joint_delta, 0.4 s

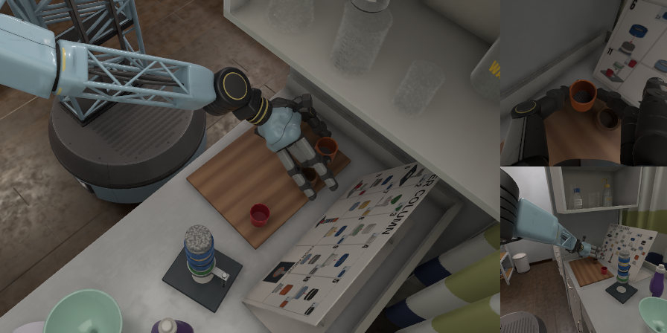R joints 59 82 63 118 18 -20 -13, 784 58 84, 67 50 -56, 60 -80 1, 44, tips 0 -36 176, 30 113 166, 0 31 178, -30 116 164. Torso joints 499. Camera 968 -471 909, -28 39 -87, 74 67 6

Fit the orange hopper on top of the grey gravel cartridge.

R569453539570538437528485t500522494i500493504m500469489r500488508 T501
